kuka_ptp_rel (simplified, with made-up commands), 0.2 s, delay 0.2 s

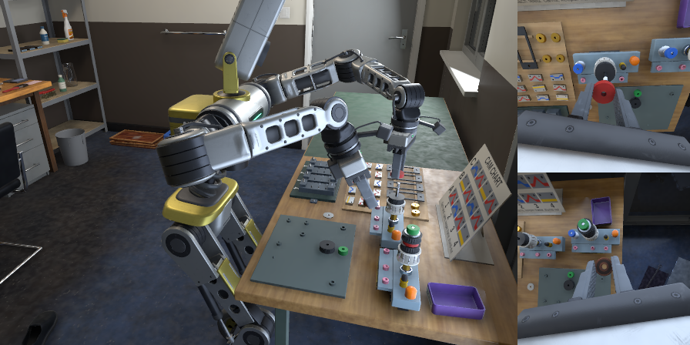R joints 131 67 -114 120 -86 72 38, 447 -252 279, 45 12 -88, 26 -96 0, 25. L joints 111 13 -109 74 -66 83 42, 502 45 216, 0 0 -100, -23 -97 0, 32. Torso joints 357. Base. Camera 472 -1044 703, -29 86 -43, 95 32 -2

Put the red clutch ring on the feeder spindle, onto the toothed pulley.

R: GRIP(13.1)
L: PTP_REL {A1 -0.31, A2 0.12, A3 -0.15, A4 0.24, A5 -0.25, A6 -0.36, A7 0.10}
L: GRIP(22.5)
